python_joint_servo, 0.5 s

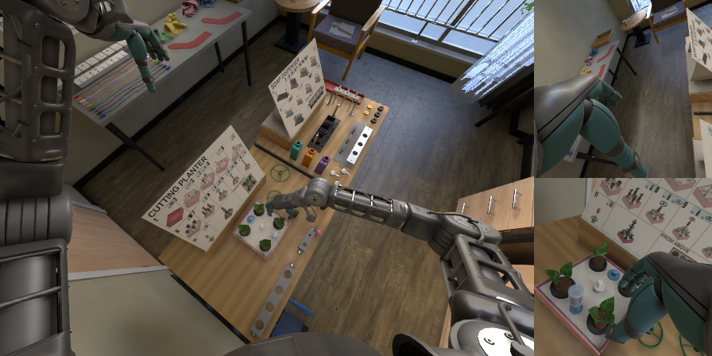R joints 35 50 -71 109 71 -46 -13, 368 -91 157, -24 7 -97, 43 90 -4, 64, tips 15 7 125, 24 86 126, 6 87 125, -10 40 66. L joints 79 26 -43 77 50 -94 22, 680 184 600, 0 0 -100, -98 18 0, 96, tips 15 12 123, 21 -106 124, 4 -106 125, -13 -107 122. Torso joints 553. Base. Head -10 66. Camera 219 -10 894, 40 -7 -91, -17 -99 0
right.servo_j([0.606, 0.871, -1.238, 1.898, 1.242, -0.795, -0.221])
right.gripper.move(0.064)
right.move_thumb(0.015, 0.007, 0.125)
right.move_index(0.024, 0.086, 0.126)
right.move_middle(0.006, 0.087, 0.125)
right.move_ring(-0.010, 0.040, 0.066)
left.servo_j([1.378, 0.461, -0.744, 1.347, 0.877, -1.640, 0.386])
left.gripper.move(0.096)
left.move_thumb(0.015, 0.012, 0.123)
left.move_index(0.021, -0.106, 0.124)
left.move_middle(0.004, -0.106, 0.125)
left.move_ring(-0.013, -0.107, 0.122)
torso.move(0.553)
base.move(0.000, 0.000, 0.000)
head.move(-0.171, 1.151)

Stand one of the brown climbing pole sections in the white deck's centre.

right.servo_j([0.525, 1.031, -1.186, 2.020, 0.991, -0.684, -0.002])
right.move_thumb(0.015, 0.008, 0.125)
right.move_middle(0.006, 0.087, 0.126)
right.move_ring(-0.010, 0.041, 0.065)
head.move(-0.168, 1.150)
